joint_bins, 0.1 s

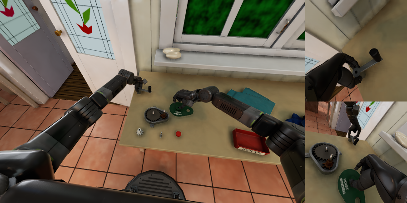R joints 56 33 -75 76 77 -36 -9, 546 -89 70, -1 17 -99, 71 70 11, 20, tips 15 22 124, 15 70 126, 6 43 74, -10 40 66, -22 39 60. L joints 56 14 -49 39 40 -44 9, 675 184 40, 0 0 -100, -99 17 0, 24, tips 16 -27 124, 24 -65 125, 7 -66 125, -10 -43 56, -22 -42 51. Torso joints 334. Base. Head 7 51. Camera 76 9 679, 61 8 -79, 12 -99 0

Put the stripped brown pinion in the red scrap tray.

124 130 131 137 110 129 156 44 128 128 128 128 128 128 128 129 128 128 127 129 128 128 128 128 128 128 128 128 128 128 23 128 128 128 128 128 128 128 128 128 128 128 128 128 128 128 128 128 128 128 128 128
